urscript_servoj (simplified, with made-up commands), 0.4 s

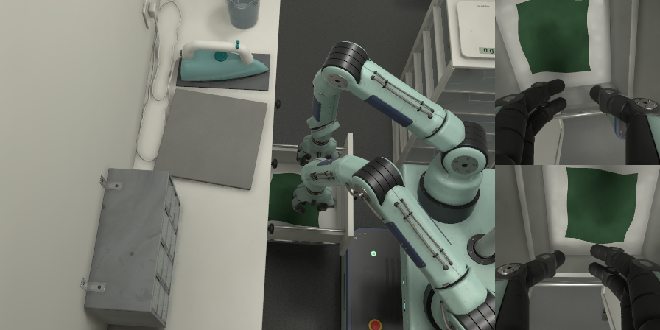R joints 9 55 -25 122 -57 -2 39, 419 -382 542, -1 0 -100, 100 -6 -1, 36, tips 0 -30 177, 15 28 178, -15 28 178. L joints -52 83 -12 87 -10 30 39, 432 -207 543, -1 1 -100, -100 6 1, 36, tips 0 30 177, 15 -28 178, -15 -28 178. Torso joints 402. Camera 573 497 2443, 4 -41 -91, -100 -7 -2
right: servoj([0.1558, 0.9569, -0.4410, 2.1239, -0.9887, -0.0434, 0.6792])
right: rq_move(195)
right: set_thumb([0.000, -0.030, 0.177])
right: set_index([0.015, 0.028, 0.178])
right: set_middle([-0.015, 0.028, 0.178])
left: servoj([-0.9001, 1.4553, -0.2093, 1.5128, -0.1712, 0.5251, 0.6883])
left: rq_move(195)
left: set_thumb([0.000, 0.030, 0.177])
left: set_index([0.015, -0.028, 0.178])
left: set_middle([-0.015, -0.028, 0.178])
set_torso([0.402])

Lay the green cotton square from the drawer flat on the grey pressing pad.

right: servoj([0.1451, 1.2271, -0.5189, 1.9627, -0.9252, -0.2112, 0.7941])
right: set_thumb([0.000, -0.030, 0.176])
right: set_index([0.015, 0.029, 0.178])
right: set_middle([-0.015, 0.029, 0.178])
left: servoj([-0.8553, 1.6660, -0.2100, 1.3360, -0.1581, 0.4748, 0.7006])
left: rq_move(194)
left: set_thumb([0.000, 0.031, 0.177])
set_torso([0.403])
